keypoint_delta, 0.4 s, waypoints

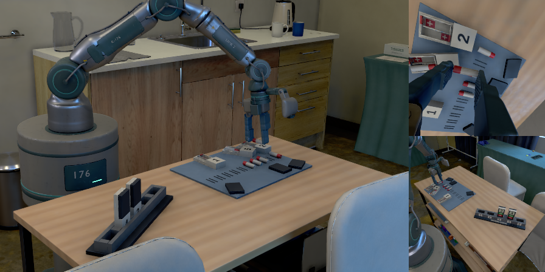R 224 618 1804, 14 99 -10, 79 -17 -59, 48. Base. Camera 697, 1 32 95, 100 -2 0

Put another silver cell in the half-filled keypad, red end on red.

R428513540502500491511501523 B500500500
